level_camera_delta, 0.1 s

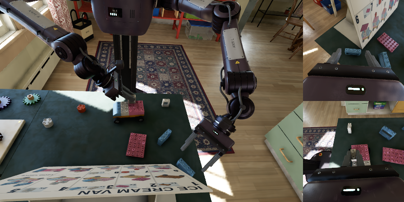R -36 468 469, 70 71 12, 18 -1 -98, 15. L 187 476 222, -55 71 -45, -64 -1 77, 76. Base. Camera 553, 7 72 69, 99 -10 0

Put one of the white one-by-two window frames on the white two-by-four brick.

R499505500500500502485 L500501500500500500500 B500500500
